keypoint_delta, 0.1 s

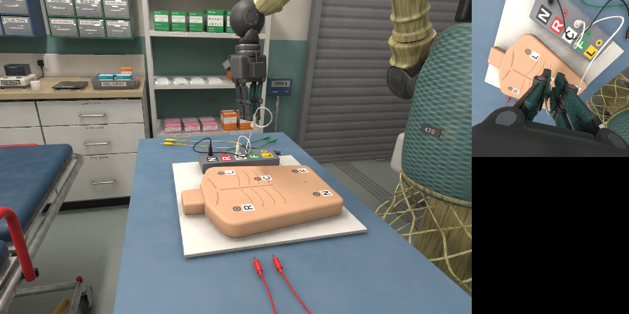R 44 216 790, 7 99 -11, 86 -1 50, 11. Base. Camera 435, 1 40 92, 100 -3 0

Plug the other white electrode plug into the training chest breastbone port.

R507530471516495480500496466
